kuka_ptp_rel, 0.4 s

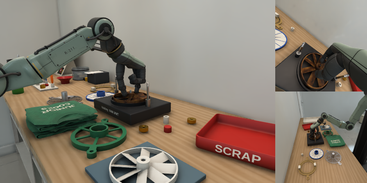R joints 21 16 103 7 -81 -10, 648 -173 87, 3 -1 -100, 98 -18 3, 24, tips 19 27 149, 19 86 150, 8 52 89, -13 48 80. Torso joints 646. Base. Camera 81 -676 269, 75 62 -24, 63 -77 -2

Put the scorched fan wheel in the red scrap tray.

PTP_REL {A1 -0.02, A2 -0.13, A3 -0.71, A4 -0.01, A5 0.80, A6 -0.08}
GRIP(19.1)
SET_thumb({thumb_x 0.1, thumb_y 4.0, thumb_z -0.2})
SET_index({index_x 1.4, index_y -5.8, index_z 0.0})
